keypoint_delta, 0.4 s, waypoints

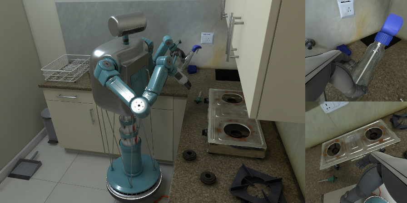R 160 616 1317, 19 57 80, 65 54 -54, 90, tips 15 -5 124, 21 99 125, 4 100 125. L 230 691 1840, 41 82 -39, -39 -23 -89, 53, tips 15 -11 125, 21 -79 125, 4 -79 125. Base. Camera 1762, -2 50 87, 100 4 0

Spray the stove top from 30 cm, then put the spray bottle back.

R526503553526440514520469524t500500500i500500500m500500500 L524472438433498488442507444t502472495i500518496m500510498 B500500500
